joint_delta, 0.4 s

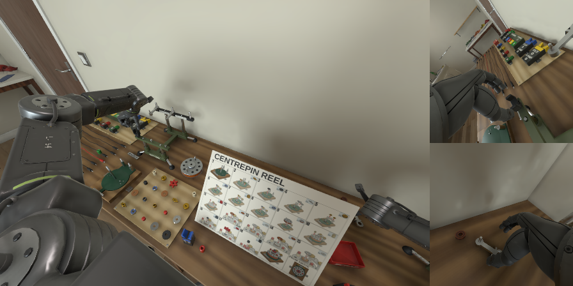R joints 77 42 -113 78 38 -61 134, 620 -320 873, 27 12 -95, 45 -89 2, 62, tips 12 4 104, 20 79 106, 5 78 105, -8 34 55, -18 33 50. L joints 103 70 -127 59 68 -70 94, 468 685 1009, -1 0 -100, 8 -100 0, 44, tips 12 -11 105, 20 -67 105, 6 -68 105, -8 -34 55, -18 -33 50. Torso joints 800. Base. Head 30 43. Camera 125 41 1475, 63 36 -68, 49 -87 0

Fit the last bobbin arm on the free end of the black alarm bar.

R509370506305685392309465t500517500i500481500m500481500r500500500l500500500 L502503500505498499502501t500500500i500500500m500500500r500500500l500500500 B500500500
